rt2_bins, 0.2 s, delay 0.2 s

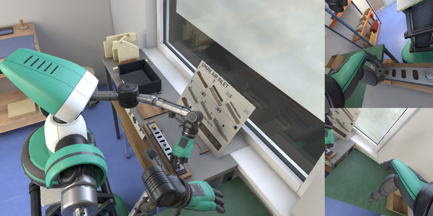R 329 -498 333, 0 0 -100, 100 0 0, 96, tips 15 -12 123, 21 106 124, 4 106 125, -13 107 122, -28 104 102. L 452 -164 55, 1 0 -100, 83 56 1, 25, tips 15 -27 125, 24 -66 125, 6 -67 125, -10 -43 56, -22 -41 51. Base. Camera 123 -771 981, 29 69 -67, 92 -39 0

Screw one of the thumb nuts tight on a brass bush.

0 128 128 128 128 128 128 0 128 128 128 128 128 128 128 128 128 128 128 128 128 128 128 128 128 128 128 127 203 175 128 128 128 128 128 128 128 128 128 128 129 130 128 128 130 128 128 128
